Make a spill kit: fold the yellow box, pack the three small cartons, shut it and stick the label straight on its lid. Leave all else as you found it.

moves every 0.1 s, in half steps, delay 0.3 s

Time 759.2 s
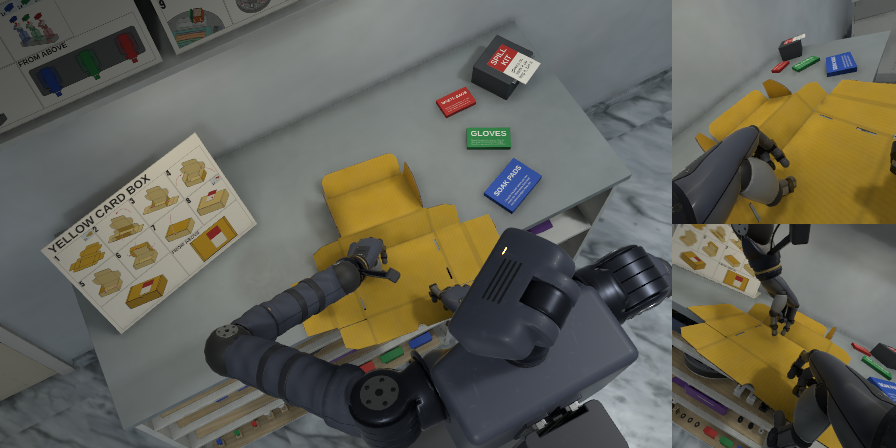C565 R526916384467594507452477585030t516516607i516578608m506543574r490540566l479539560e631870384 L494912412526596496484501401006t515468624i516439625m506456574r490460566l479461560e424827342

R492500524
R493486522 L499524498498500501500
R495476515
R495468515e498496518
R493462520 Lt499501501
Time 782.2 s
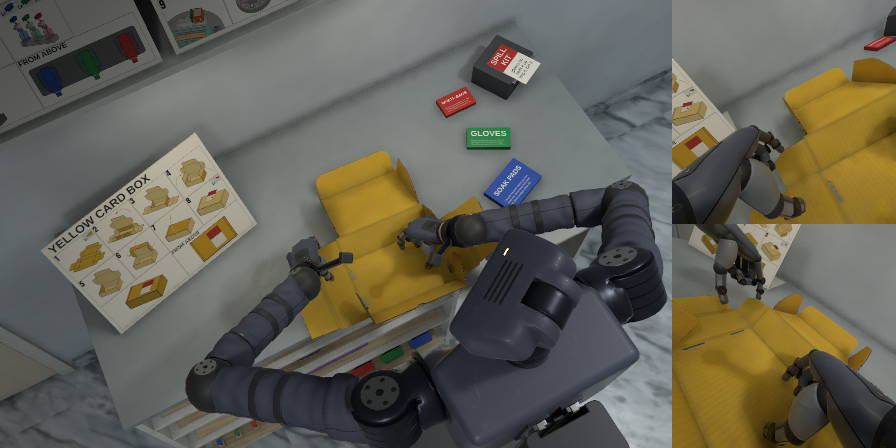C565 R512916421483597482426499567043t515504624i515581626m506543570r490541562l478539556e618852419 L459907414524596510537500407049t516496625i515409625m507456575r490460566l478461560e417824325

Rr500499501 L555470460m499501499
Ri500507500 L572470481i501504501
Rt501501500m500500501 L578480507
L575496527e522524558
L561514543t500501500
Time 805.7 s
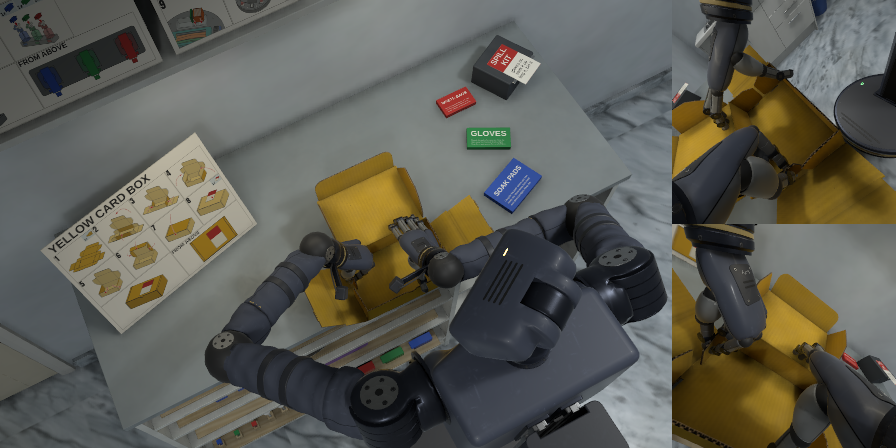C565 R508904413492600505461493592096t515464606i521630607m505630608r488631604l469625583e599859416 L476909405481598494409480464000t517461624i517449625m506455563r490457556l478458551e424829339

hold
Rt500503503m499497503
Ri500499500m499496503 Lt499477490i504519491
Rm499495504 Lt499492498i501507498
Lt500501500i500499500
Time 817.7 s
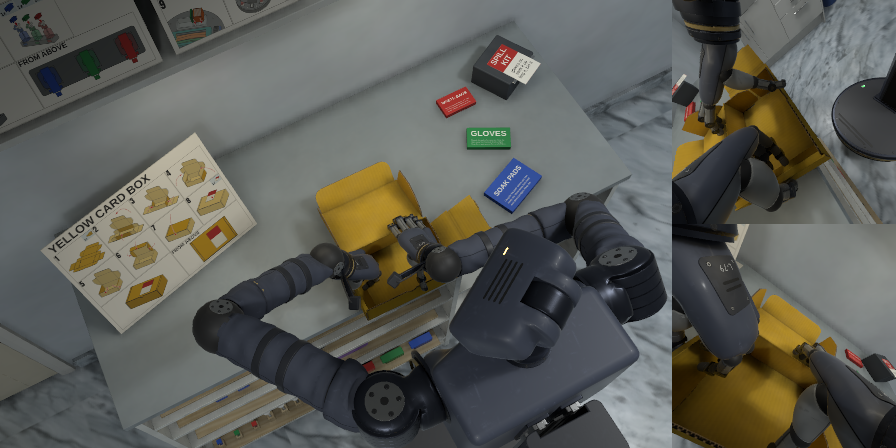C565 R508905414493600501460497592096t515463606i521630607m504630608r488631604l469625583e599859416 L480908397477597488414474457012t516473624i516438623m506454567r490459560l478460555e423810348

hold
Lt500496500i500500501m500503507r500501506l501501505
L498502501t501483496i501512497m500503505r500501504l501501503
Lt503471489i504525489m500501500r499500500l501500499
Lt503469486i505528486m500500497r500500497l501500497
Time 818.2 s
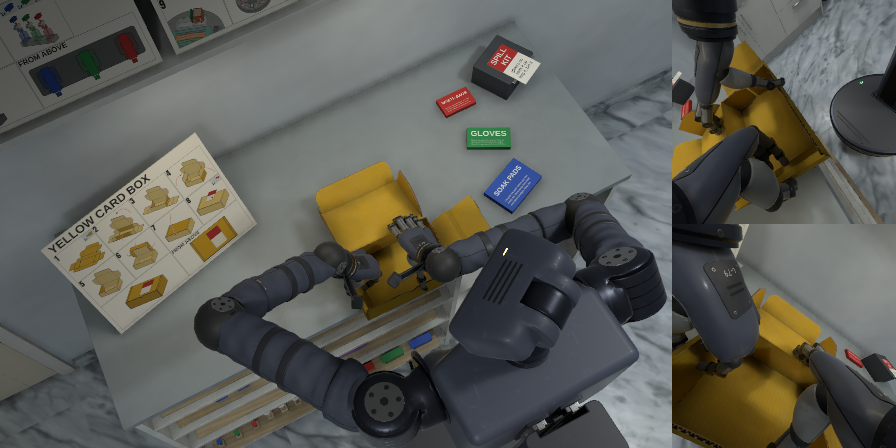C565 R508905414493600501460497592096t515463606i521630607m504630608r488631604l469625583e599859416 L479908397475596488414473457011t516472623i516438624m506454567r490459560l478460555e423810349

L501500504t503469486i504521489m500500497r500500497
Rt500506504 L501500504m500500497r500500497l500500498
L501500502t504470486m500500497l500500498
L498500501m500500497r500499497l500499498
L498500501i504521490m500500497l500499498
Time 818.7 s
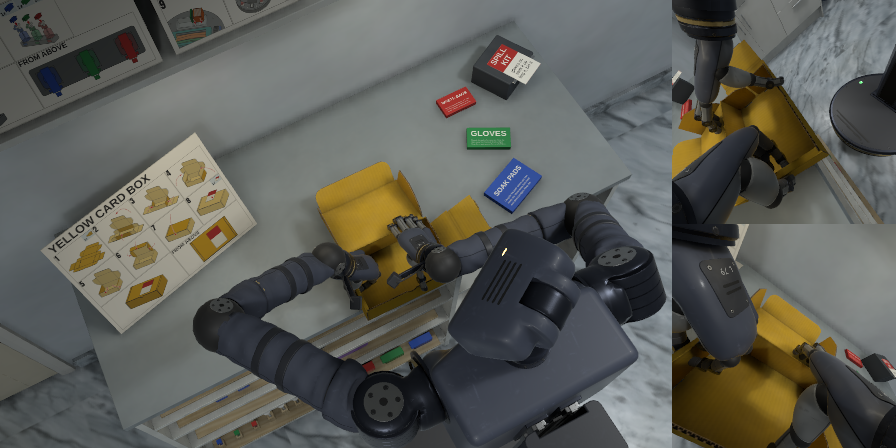C565 R508905414493600501460497592096t515463606i521630607m504630608r488631604l469625583e599859416 L479908397475596488414473457000t516465622i517447621m507456569r490460561l479461555e423810349

hold
Li504522488m500499498r500499498l500499498
L499500503499500498500
Rm500489506 L499500503501500497500
L498500501501500497500i504522488r499499499
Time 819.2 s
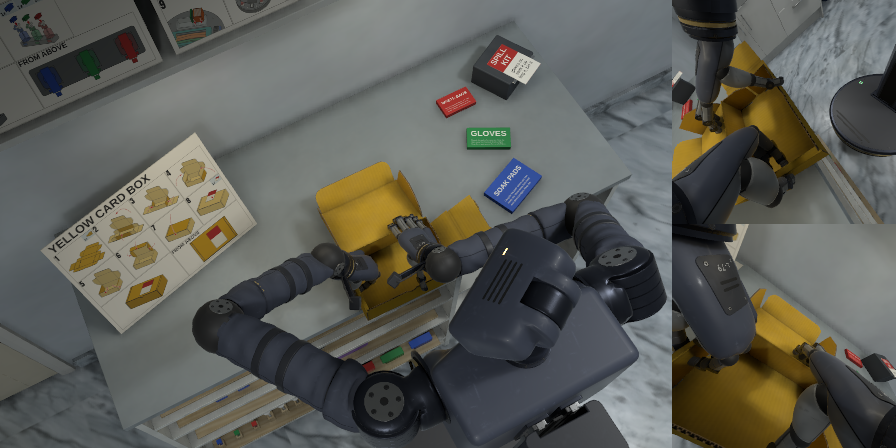C565 R508905414493600501460496592096t515463605i521630607m504630608r488631604l469625583e599859416 L478908397476596488414473457000t516464622i517446622m507456564r490459558l478459552e423810348

L498500501500500496500
hold
hold
L498500501504500494500t503474488i503519490
Rt500505505 L498500501508500486500t503479492i502514494m500500499
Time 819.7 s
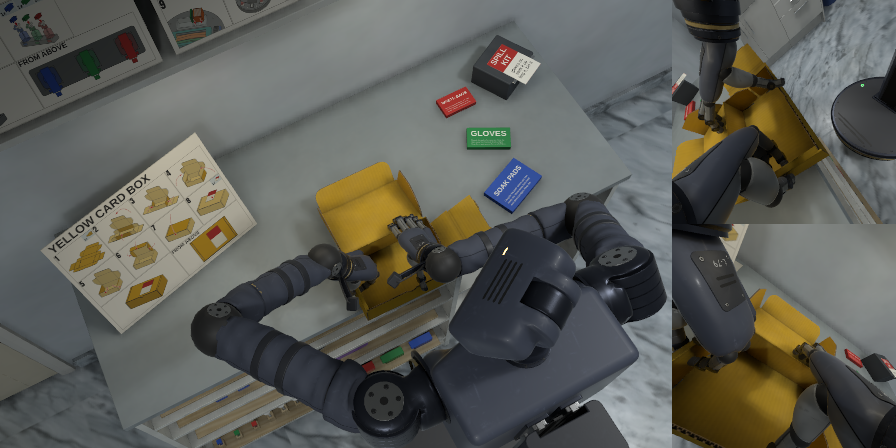C565 R508905414493600501461496592096t515463605i521630607m504630608r488631604l469625583e599859416 L478908397479597489413476457000t516464622i517446622m507455563r490457556l478459551e422810347

L497500499510500477500t502483494i501511496
Rm499489505 L496502500513500472500t502486495i501508497
L496504500515500471500t502488496i501507497
L496506500513500473500t502490497i501507498
L496510500510500477500t502492497i501506497
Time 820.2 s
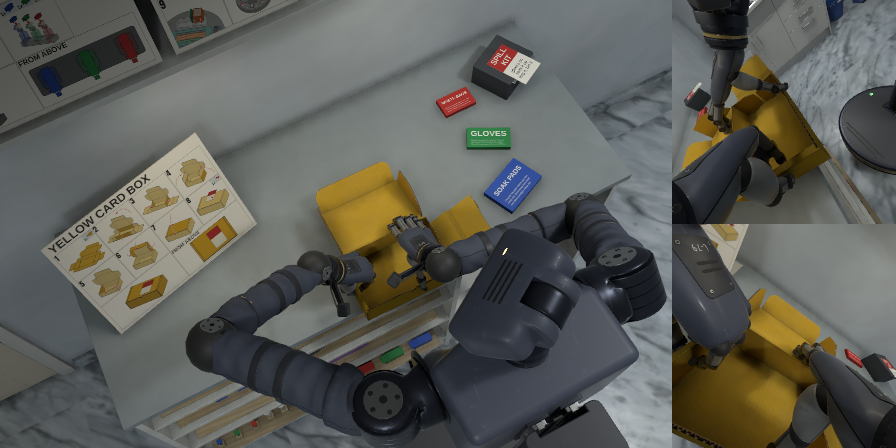C565 R508905414493600501460497592096t515463606i521630607m504631608r488631604l469625583e599859416 L478908396491600495411490455000t515464623i516445623m507455562r490457556l478459551e420813340

L496514501508500482500t502493498i501506498
L498516501505500490500i501505498
Rt500505503 L501518502t501494498
L501520502
L500522500i500504499
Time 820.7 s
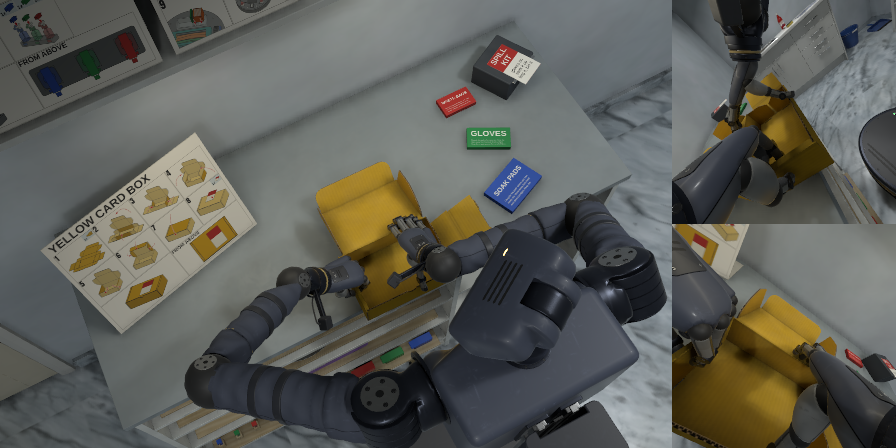C565 R508905414493600501460497592096t515463606i521630607m504631608r488631604l469625583e599859416 L478908396512599506411514456000t516464622i517444623m507455562r490457556l478459551e417823327

Lt500493498
Rm500488505 L498520501
hold
Rt499505504
hold
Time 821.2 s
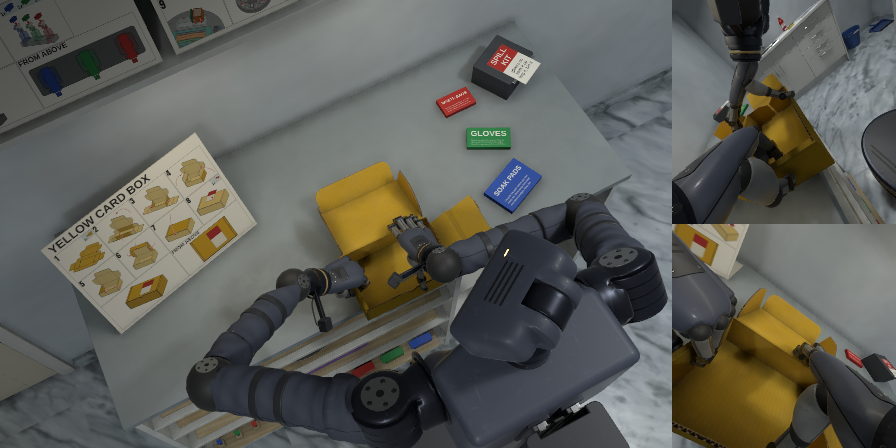C565 R508905414493600501460496592096t515463606i521630607m504631608r488631604l469625583e599859416 L478909397512599507412514456001t516465623i516445623m507454560r490457556l478459551e418824326

hold
Lt500496499i500502499m500500501
Lt500499500i500501500
Rm499488505 Lt500502500i500498500
hold
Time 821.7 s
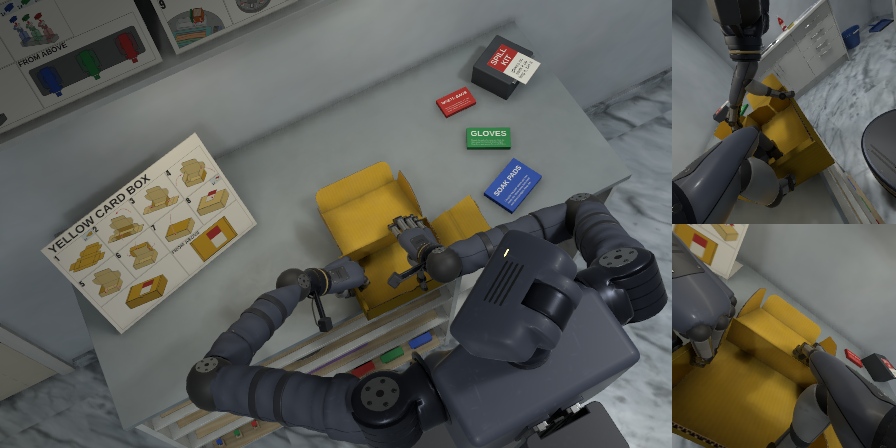C565 R508905414493600501460496592096t515463606i521630607m504630608r488631604l469625583e599859416 L478909397512599507411514456001t516465623i516445623m507454560r490457556l478459551e418824326

Lm500500501
Li500499500m500500502r500500501
Li500499500l500500501
Lm500501503
hold
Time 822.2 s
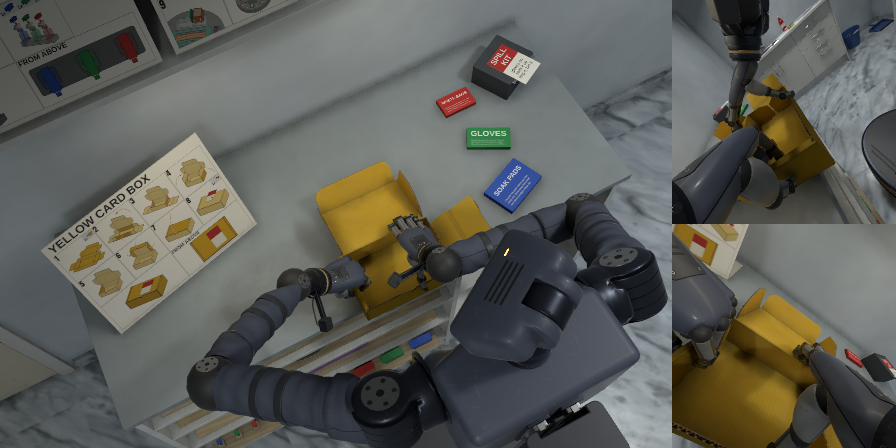C565 R508905414493600501460496592096t515463606i521630607m504630608r488631604l469625583e599859416 L478909397512599507411514456005t516468623i516443623m507454559r490457556l478459551e418824326

Lt499503501i499497502m499502516r500502509l501502508
L497518499m499502515
L500520500i499499502
Li500503501
L504524499493502505500i500505500
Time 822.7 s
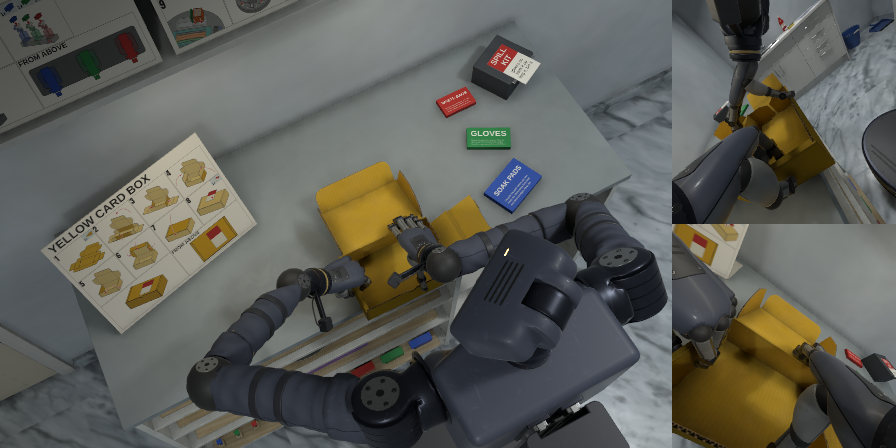C565 R508905414493600501460496592096t515463606i521630607m504630608r488631604l469625583e599859416 L478909397512599508412515456006t516470623i516440624m507457563r490459562l478460556e418824326

L504524500487502516500i501506500
Rm499489505 L506524500483500524500i501506500
L507524502481500529500i501506500
Rm500489505 L506524500479500529500t500495499i501505498e523456583
L504522499480500531500t501487497i502512495m500499507r500500498l500500498e527464577
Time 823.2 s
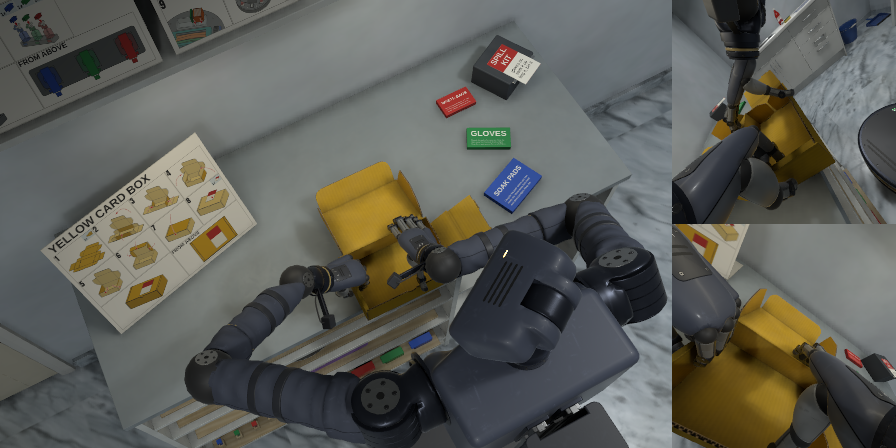C565 R508905414493600501460496592096t515463606i521630607m503630608r488631604l469625583e599859416 L478909397506600505411507455006t515471624i516444626m506458565r490459566l479461560e418821329

L499520498483500528500t502478494i503517491m500499502r500500497e523482553
L497512499487500522500t503473491i504520489m500500497r500500497l501500497e517498532
L495510498491500516500m500500497
Lt503476491m500500497r500500497l501499498
Lm500500497l501499498
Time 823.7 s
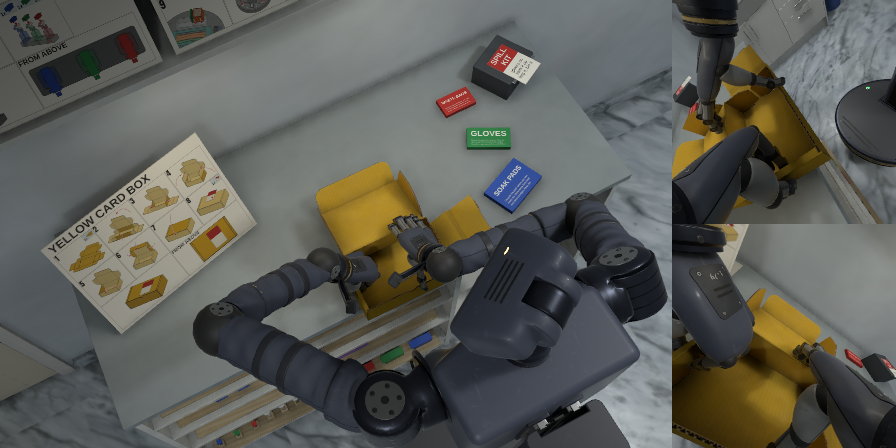C565 R508905414493600501460496592096t515463606i521630607m504630608r488631604l469625583e599859416 L479911397481598491413478456001t515470624i517451625m506456570r490460563l478461558e422811347

Lm500500497r500499497l500500498
Rt499506504m499490505 Lm500500497l500500498
hold
Lm500499498r500499498l500499498
R503498497499498498500
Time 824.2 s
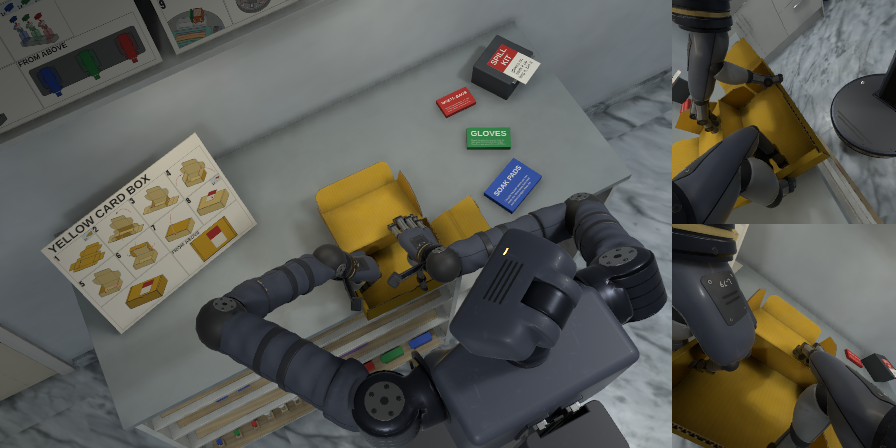C565 R508905414493600501460496592096t515463606i521630607m504630608r488631604l469625583e599859416 L479911397476596488414474457001t515468624i517449625m506456566r490459559l479460554e424811349

R504470494500496500500
R516442496503494501500 Lt503476491m500500499r500499498l500499499
R534422506t500498499m500503499e529470525
R551422515505494502500t501495497m501508496e548460531
R559432520505486502500m501509496
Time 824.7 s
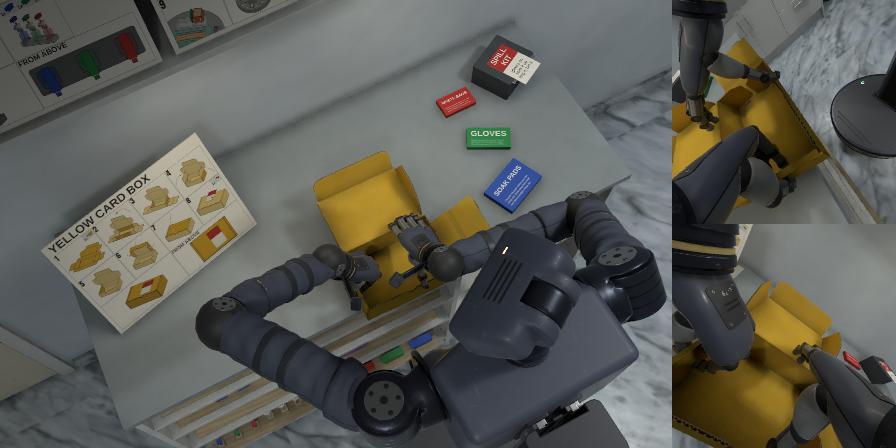C565 R509900413493600502459496591096t514468609i521630607m503621612r488631604l469625583e599858417 L479911397477597488414474457001t515469624i517450625m506455564r490458557l478459552e424811349

R555452522503476501500
R545474522503468501500
R539490517503464501500
R534494517501462502500
R534496517501462502500
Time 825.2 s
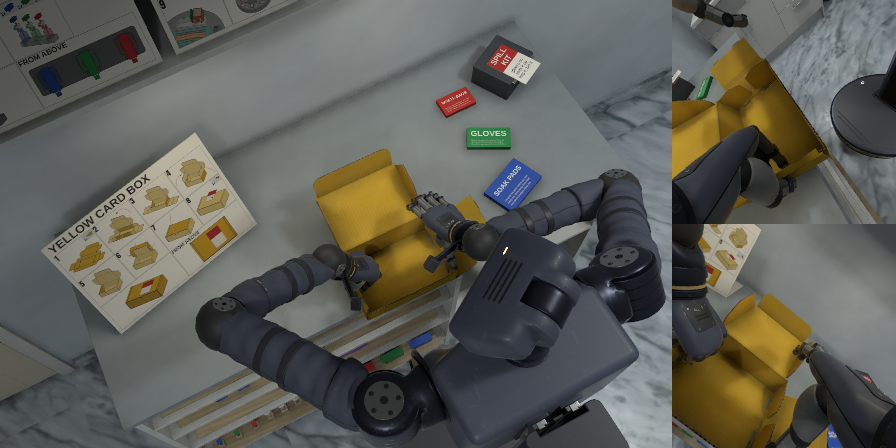C565 R523883418490599505446491584096t515464606i521630607m504630609r488631604l469625583e614848423 L479911397476596488414474457001t515469624i517450625m506455563r490457556l478458551e424811349

R534496517501462504500
R534496515501462504500
R534496517501464502500
R536498516501464502500e551436487 Li504519490
R536496516501462502500e542440486
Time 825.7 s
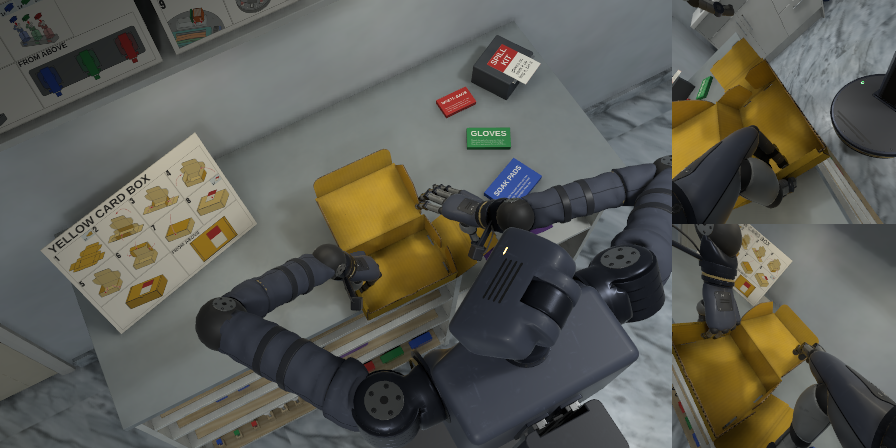C565 R532881422487599503420488559096t515464606i521630607m504630609r488631604l469625583e636833422 L479911397476596488414474457001t515469624i517450625m506455563r490457556l478458551e424811349

R534494517501462502500
R534496517501464502500
R534496517503464501500
R534496517503462501500
R535496519501462502500
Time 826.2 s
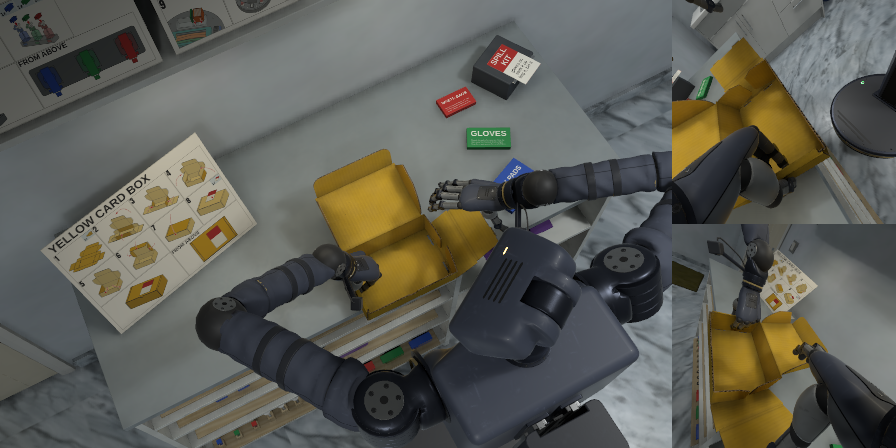C565 R542880426485599499405486527096t515464606i521630607m504630609r488631604l469625583e650818418 L479911397476596488414474457001t515468624i517450624m506455563r490457556l478458551e424811349

R534496517501462504500
R534496515501462504500
R532494516501462502500
R534498515501462502500 Lt504475490
R534502517500464506500
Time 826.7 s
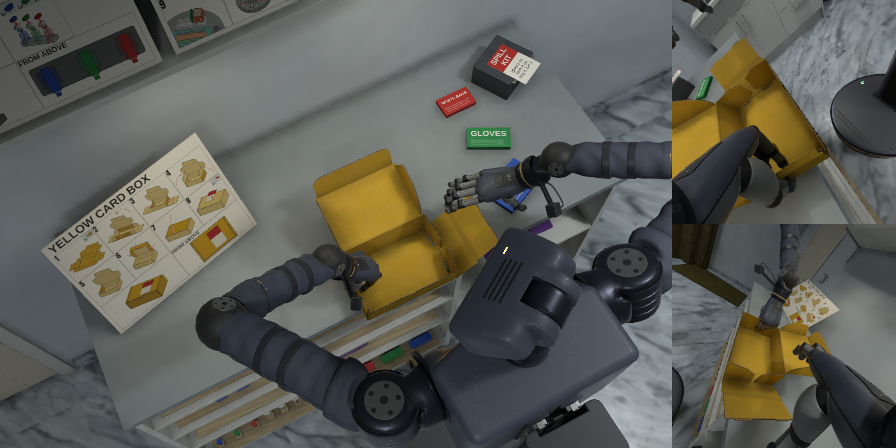C565 R552879431484599496402483493096t515464606i521630607m504630609r488631604l469625583e655810415 L479911397476596488414474457001t515468624i517450624m506455563r490457556l478458551e424811349

R532514516497470514500
R526530512492482524500
R521544509488492530500
R518550508485498534500
R514550510486500535500
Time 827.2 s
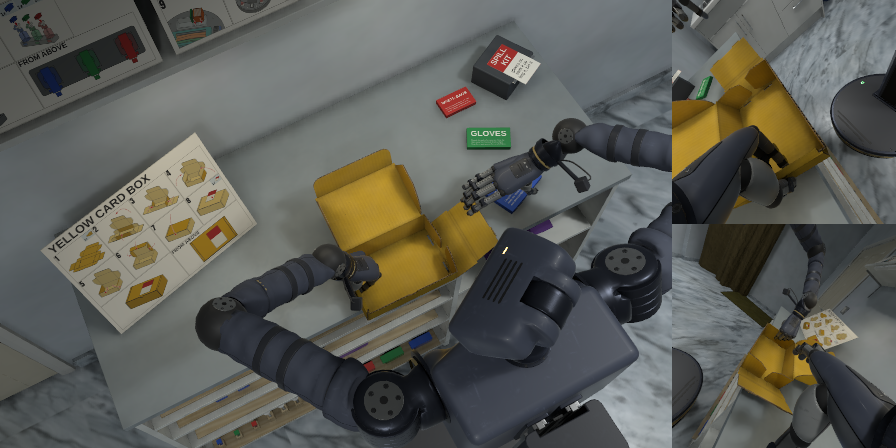C565 R561880435477597490410475464096t515464606i521630607m504630609r488631604l469625583e656812414 L479911397476596488414474457001t515468624i517449624m506455563r490457556l478458551e424811349

R514550508488500535500
R514550508487500533500e480568493
R514552508485500534500e473582487
R510542505488500526500e473570487
R503520503
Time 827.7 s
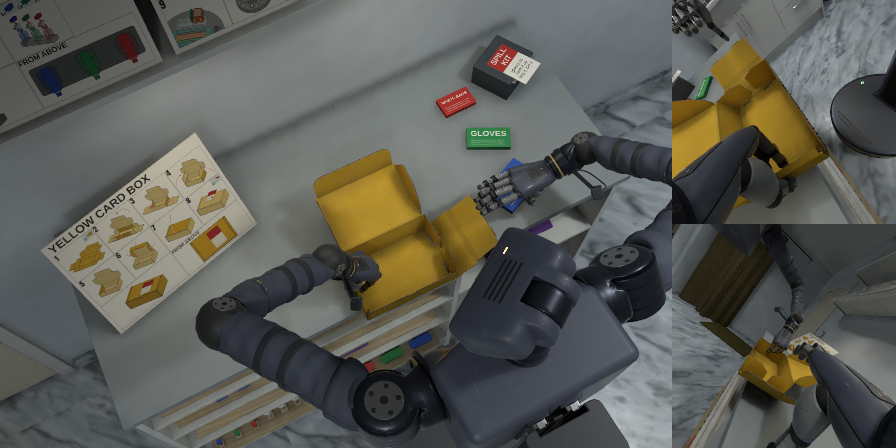C565 R565892436448582477424443467096t515464606i521630607m504630609r488631604l469625583e653822413 L479911397476596488414474457001t515468624i517449624m506455563r490457556l478458551e424811349

R498504501499500503500
L497508497i504518491
hold
Ri500499501m500499500
Rt500505505i498494506m499485505r499491505l500499502
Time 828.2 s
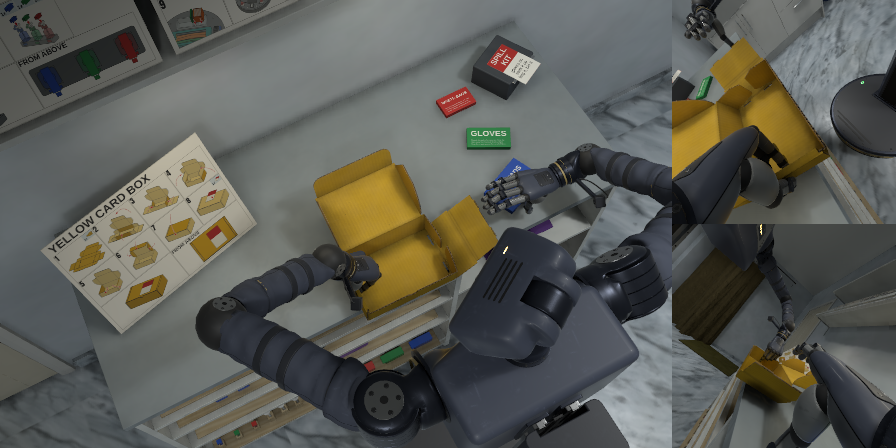C565 R566898437436571472435430472096t515464606i521630607m504630609r488631604l469625583e649836411 L479911397476596488414474457001t515468624i517449624m506455563r490457556l478458551e424811349

R500500500t501512511i496485512m500442501r499458511l502480517
Rt499519514i495483513m501422478r501420489l506439519
Rt500518511i497482510m502437462r503425465l509420489
Rt501512506i498488506r503457457l507440460
Rt500506503m501493486l504475462
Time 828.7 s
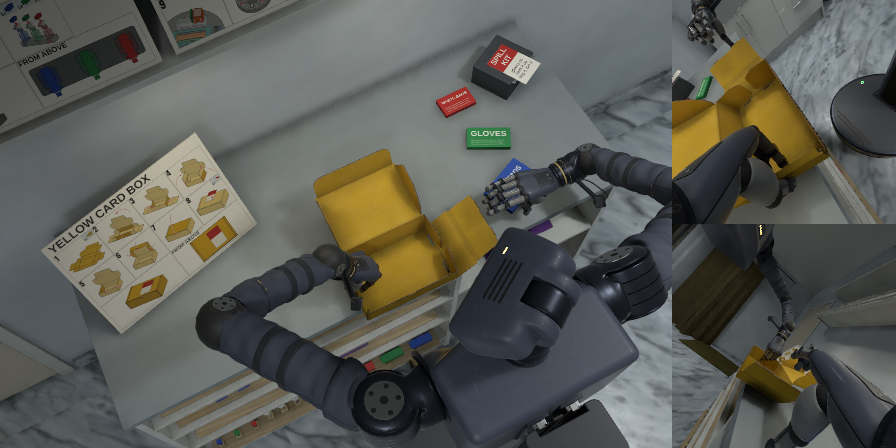C565 R566898437436571472434430472096t515472614i518621616m504590614r487602614l470612596e649835411 L479911397476596488414474457001t515468624i517449624m506455563r490457556l478458551e424811349

Rm501498494r501498490l501497484
Rr500500494l500500493
R500502500t500509502i500492502
R500506500t500515502i500489502r500500497l500500497
R498510501t500514501i500488501e498512494
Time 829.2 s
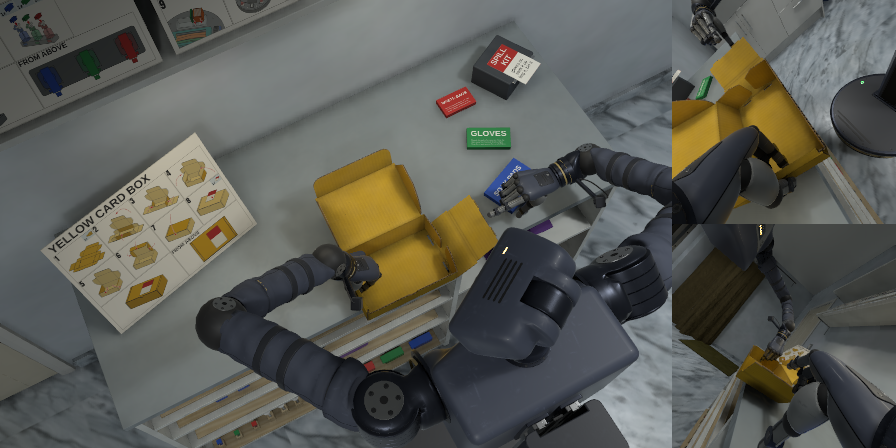C565 R566898437436571472434430472072t515487623i515606624m506544576r490540570l479539564e649835411 L479911397476596488414474457001t515468624i517449624m506455563r490457556l478458551e424811349

R498514501i500489500e496516491
R498514501i500490499e493516494
R498514501t500503499i500489500e493514494
R500516500t500510500i500490500e493516494
R500516500t500511500i500495500e493516494
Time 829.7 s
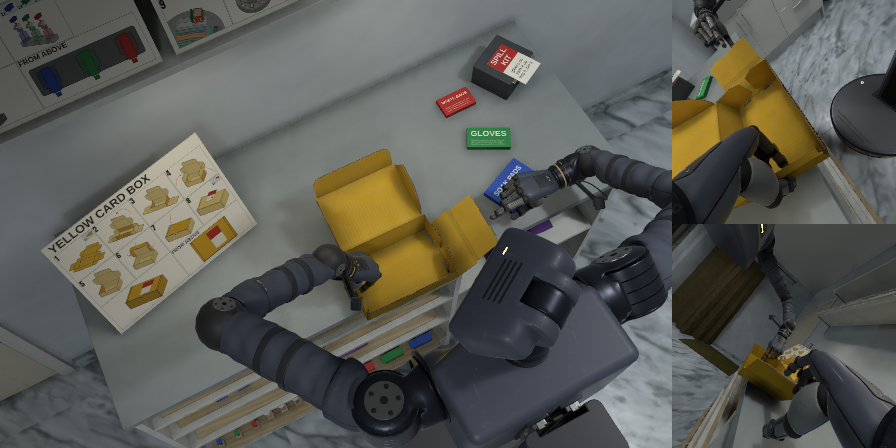C565 R566901437436571472434430472047t515504625i515589626m506544574r490540566l478539560e648838410 L479911397476596488414474457001t515468624i517449624m506455563r490457556l478458551e424811349

R498516501t500509500i500496500e493516494
R498516501i501490499m500500499r500500499l501500499e493514494
R498512501t501500500i500499500m499500500r499500500l501500500e494510496
Rt501504499i500496499m499500500e499504496 Lt504475490i504517492
Rt500501500i499504501m500500501
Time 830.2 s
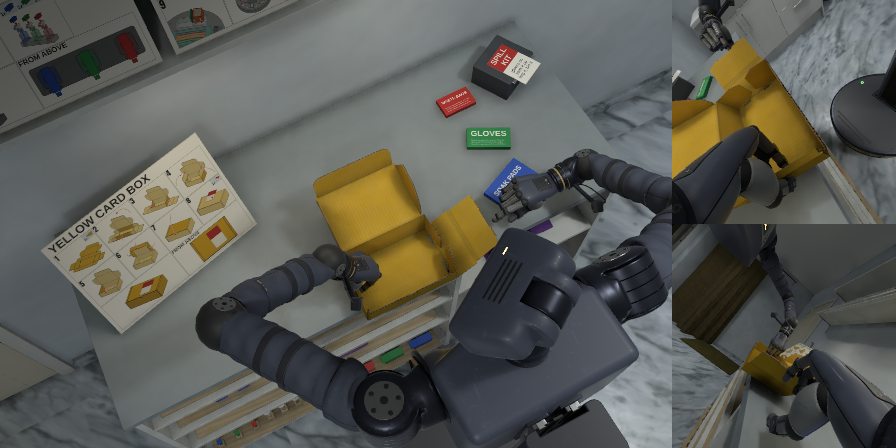C565 R566905437436571472434430472030t515515625i515577625m506544574r490540566l478539560e646842408 L479911397476596488414474457001t515468624i517449624m506455563r490457556l478458551e424811349

Ri499503500
Rr501500500
R487500494i500501500
R464498484e494520485
R446488476e496526478
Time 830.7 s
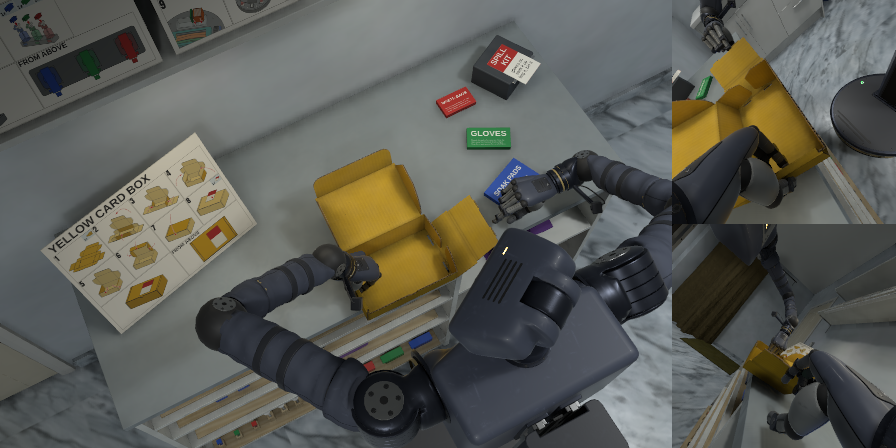C565 R566906437436571472434430472028t515517625i515576625m506543575r489540566l479539560e645844408 L479911397476596488414474457001t515468624i517449624m506455563r490457556l478458551e424811349

R442472473e503518480
R443464475501502497500e506512481
R441464475502502495500e501512485
R439470474
R435480471500500500500
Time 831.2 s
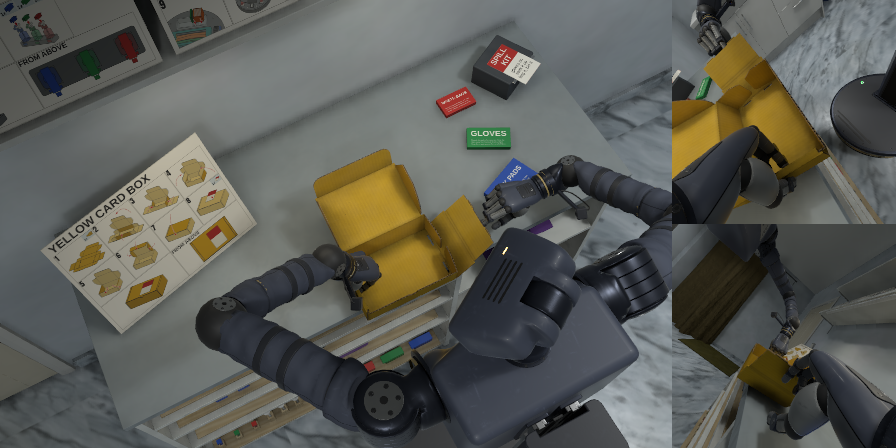C565 R555902432436572472434430472028t515516625i515577625m506543575r490540566l479539560e645847404 L479911397476596488414474457001t515468624i517449624m506455563r490457556l478458551e424811349

R435490471499500503500
R435502471498500505500
R438514472501500497500
R441524475506500487500
R454524481510500477500e480494527
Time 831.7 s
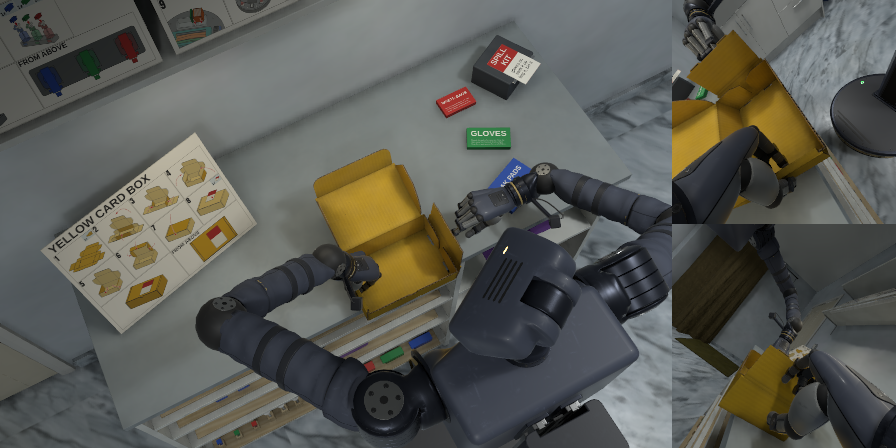C565 R538896424437572473433431472028t515516625i515576625m506543575r490540566l479539560e642851403 L479911397476596488414474457001t515468624i517449624m506455563r490457556l478458551e424811349

R470516488512500470500e491474538
R483510496515500466500i500502500e495464543
R488508496515500466500
R490508495514500465500
R490510497514500465500
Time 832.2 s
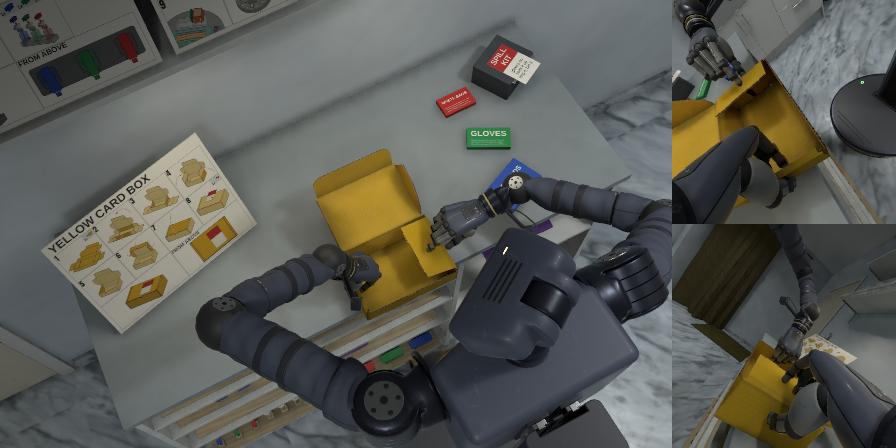C565 R527901419451584478422446467028t515516625i515577625m506543575r490540566l479539560e636852407 L479911397476596488414474457001t515468624i517449624m506455563r490457556l478458551e424811349

R490510497514500465500
R490512497514500465500
R492512497516500464500i500499500
R493514498516500464500
R493516498514500465500i500498500
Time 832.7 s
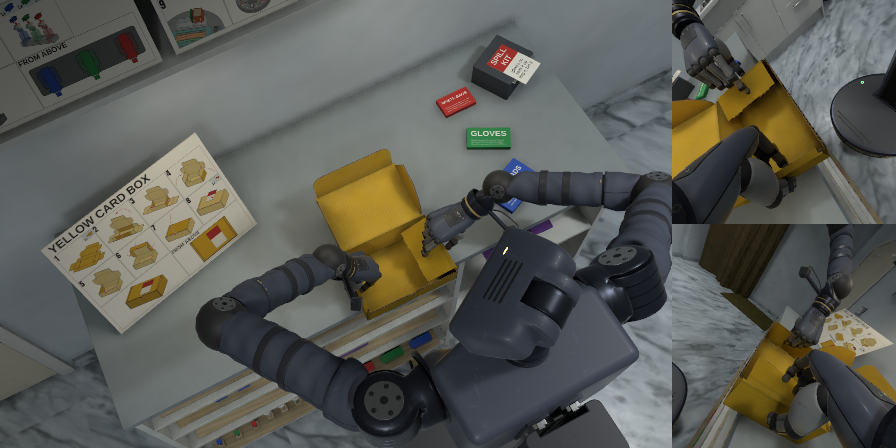C565 R526904418480598491410478462029t515516625i515578625m506544575r490540566l479539560e631844419 L479911397476596488414474457001t515468624i517449624m506455563r490457556l478458551e424811349

R494516500514500465500
R494512502513500472500 Lt504474489
hold
R500504500 Li503516493
hold
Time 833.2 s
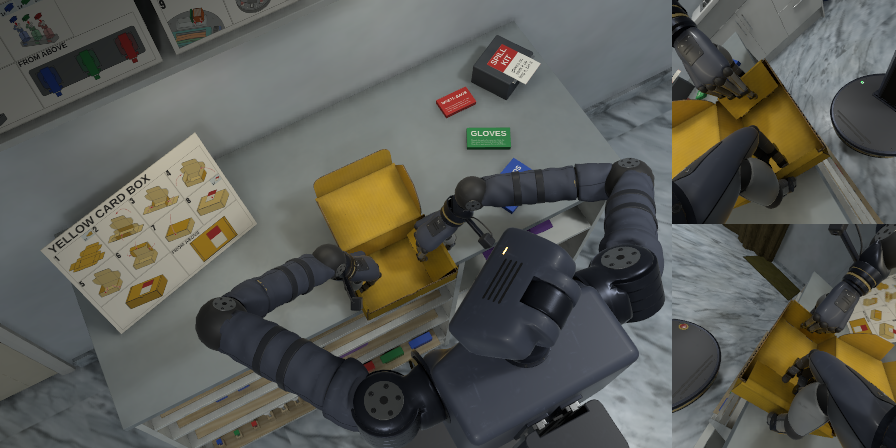C565 R525908418513599505409513461028t515516625i515577625m506544575r490540566l479539560e619841426 L479911397476596488414474457001t515468624i517449624m506455563r490457556l478458551e424811349

hold
Ri500499501 Li503518492
R501502502501500497500t500505500i500500501
R503504501503500490500i500501500
R503504501504500488500t500506500
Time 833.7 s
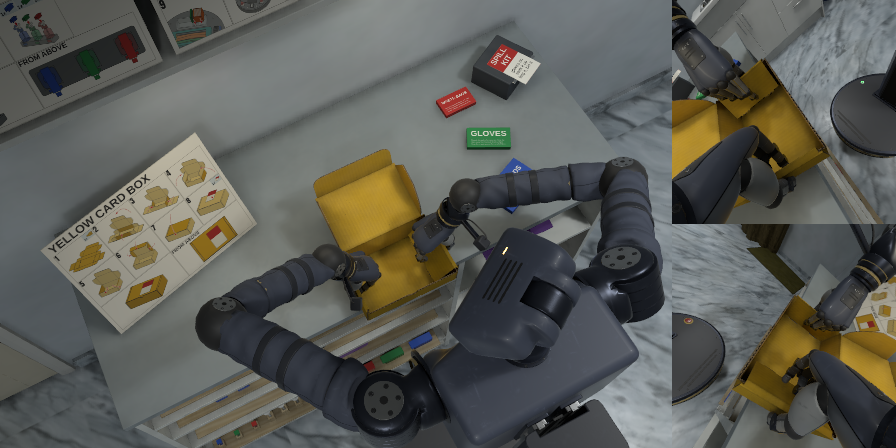C565 R525908418515599506409517461028t515516625i515577625m506544575r490540566l479539560e616842427 L479911397476596488414474457001t516467623i517448625m506455563r490457556l478458551e424811349

R503504503505500490500t500505500
R505502502503500492500t500505500
R505500502502500495500t500505499
R505500502502500495500t500506498i501493499m500500499
R505500502t500506498i501491499m500500498r500500498l500500499
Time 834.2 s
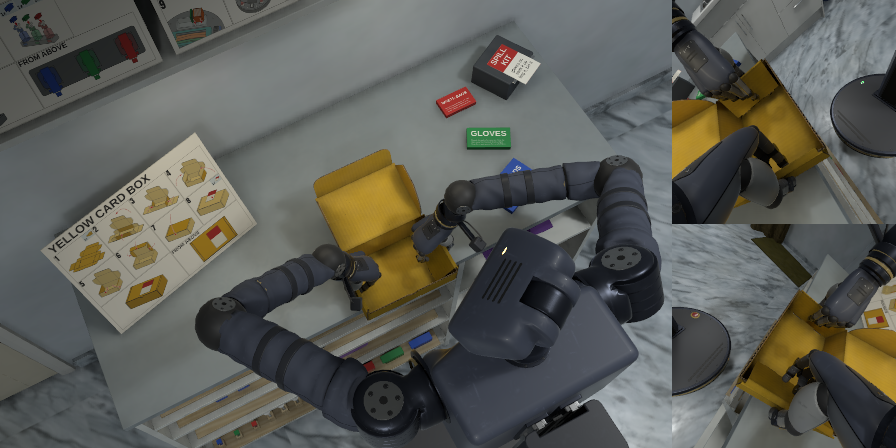C565 R526908419523597509411524462023t515523625i515579625m506544575r490540566l479539560e613841428 L479911397476596488414474457001t515468623i517449625m506455563r490457556l478458551e424811349

R506500504t500504499i501490499m500500497l500500498
R506500504r500500498
R506498504t501503500m500500498r499500498l500501498
R506498504t500504500
R506500504
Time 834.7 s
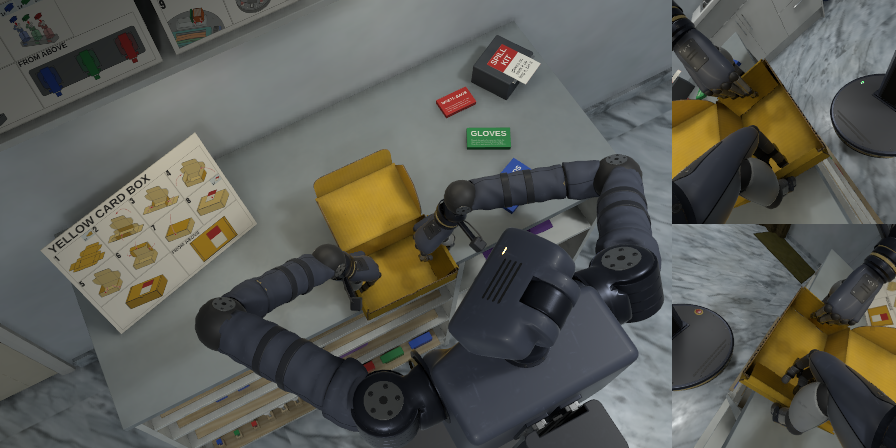C565 R528908419525596510412527462015t515529623i515575625m506544572r491540564l479539558e613841428 L479911397476596488414474457001t515468623i517449625m506455563r490457556l478458551e424811349

R506500504t500503499i500494499
Ri500493499
R503500503
hold
Rt500501500
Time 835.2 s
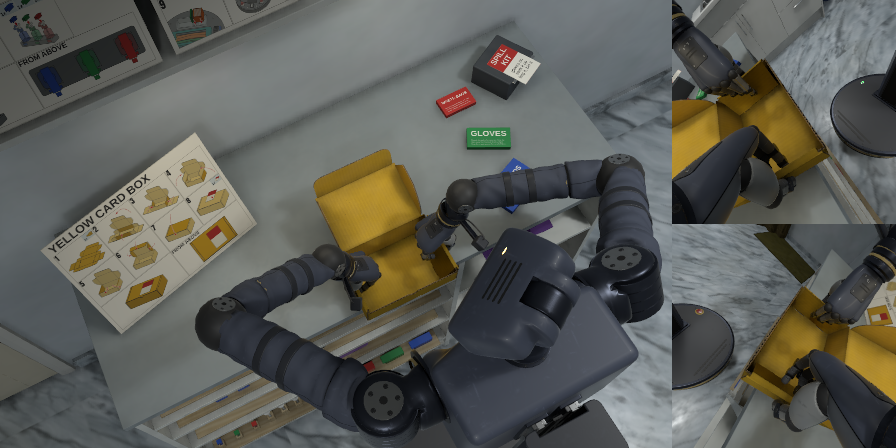C565 R529908420525596510412527462011t515533623i515575625m506544571r490540563l479540557e614840428 L479911397476596488414474457001t515468623i517449625m506455563r490457556l478458551e424811349

hold
hold
R503498503495500510500
R506496504491500521500 Li503517492
R508494503488500526500i501494500
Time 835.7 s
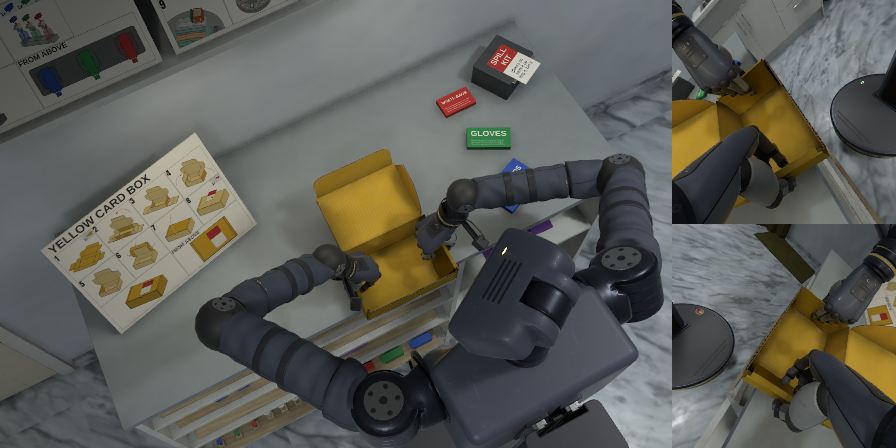C565 R529908420525596510412527462010t515533623i515574625m506544571r490540563l479540557e614840428 L479911397476596488414474457001t515468623i517449625m506455563r490457556l478458551e424811349

R506496504488500526500t500501500
R506496504488500526500t500501500
R506496504488500526500t500502500i501494499
R506498504491500523500i501493499e532496488
R504500505494500517500t500503500
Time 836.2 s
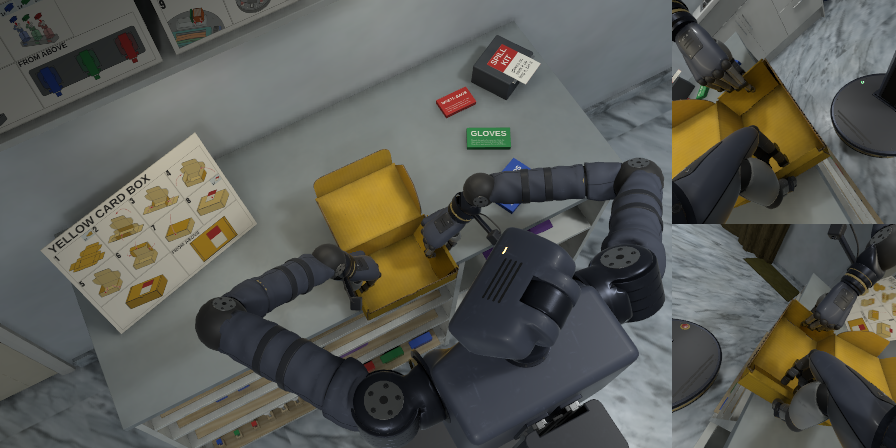C565 R529907420506600502408506460009t516534623i515572625m506543571r490540563l479540557e623840425 L479911397476596488414474456001t516468623i519449625m506455563r490457556l478458551e424811349

R502498506495502510500
R501500504498502505500
Rt500503499i500493499
Rt500504499
Rt500505498i500491498
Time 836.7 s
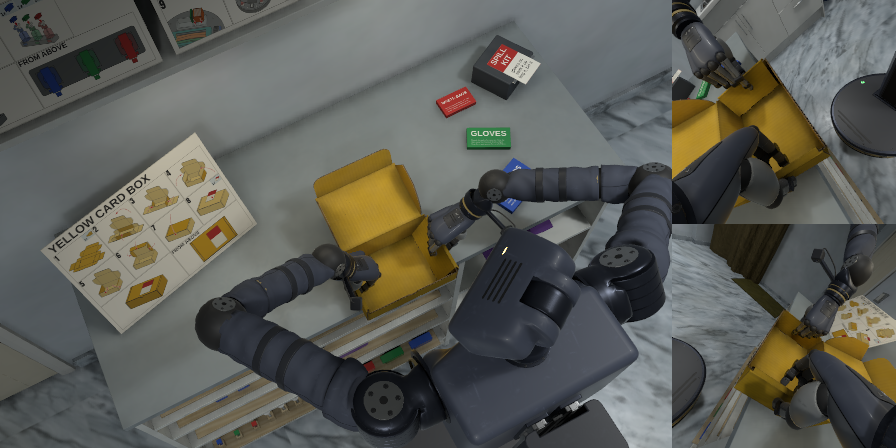C565 R529906420491599495409489461006t516535623i516571625m506543571r490540563l479540557e630840422 L479911397476596488414474456001t516468623i519449625m506455563r490457556l478458551e424811349

Rt500506498i501490498m500500499r500501499
Rt500507498i501489498l500500499
Rt501508498i502489498m500500499
Rt501509497i502488497m500500499r500500499
Rt501510497i502487497r500500499l501500499
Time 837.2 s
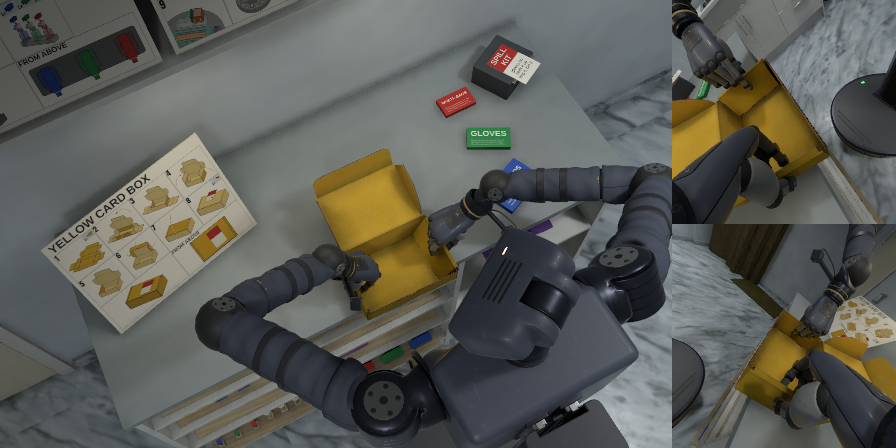C565 R529906420490599495409489461004t516537623i515569625m506543570r490541562l479540557e630840422 L479911397476596488414474456001t516468623i519449625m506455563r490457556l478458551e424811349

Rt501511496i501487496
Rt501513496i501487496m500501499r500500499
Rt501514495i501486496l500500499
Rt501515495m500500499r500501499
Rt501516494i502485496m500500499r500501499
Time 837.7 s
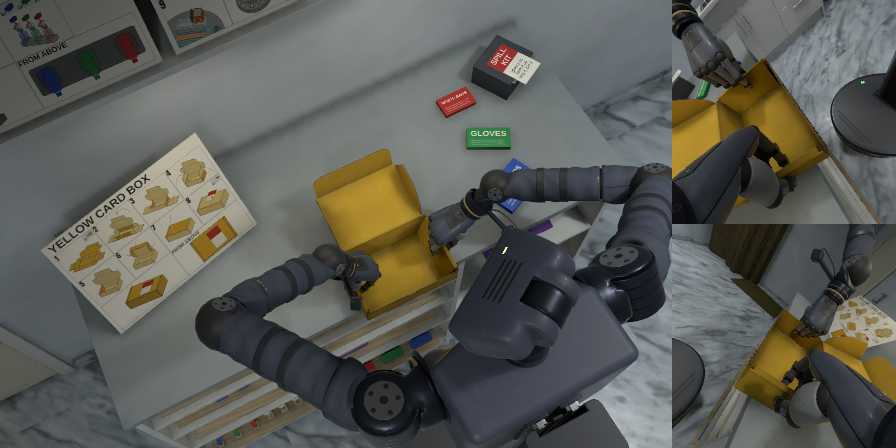C565 R529906420490599495409489461001t516538623i516565624m506543569r490541561l479540555e630840422 L479911397476596488414474456001t516468623i519449625m506455563r490457556l478458551e424811349

Rt501517493i502485495r500501499
Rr500500499l500501499
R492500497505500490500t501507497i501493498l500500499 Lt504474489
R487502494510498475500t500499500i500501500r500500501l500500501
R485504493513498467500t500498500i500502500r500500501l500499501
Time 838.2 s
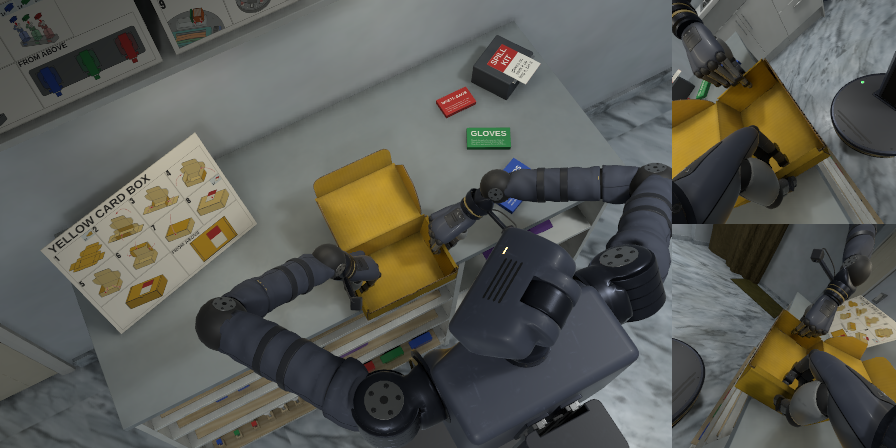C565 R530906420490599495409489461000t516540623i515563624m506544567r490542560l478540554e630840422 L479911397476596488414474456001t516468623i519449625m506455563r490457556l478458551e424811349

R487508494515500466500t500499500i500504500
R493508498512502476500t500499499i500504500
hold
R500504500501500497500
R500502500t500503499
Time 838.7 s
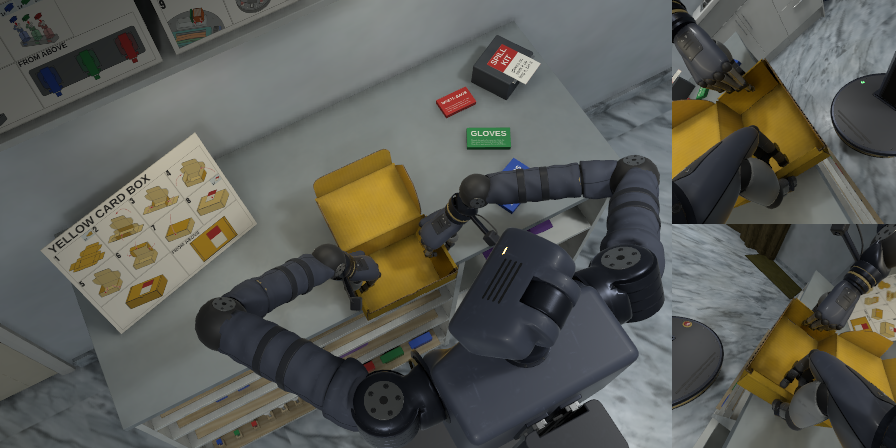C565 R528907419513599505409514461007t515533624i515567625m506544567r490542560l478540555e621840426 L479911397476596488414474456001t516468623i519449625m506455563r490457556l478458551e424811349

Rt500499501i500502501m500500506r500499506l501500504
Rt501512497i502488497r500499504l501500503
R501502502t503525491i504474492m500500501r500500501l501500500
R503502503t504533485i505467486m500500497r500500497
R503500501i503476490l501501498
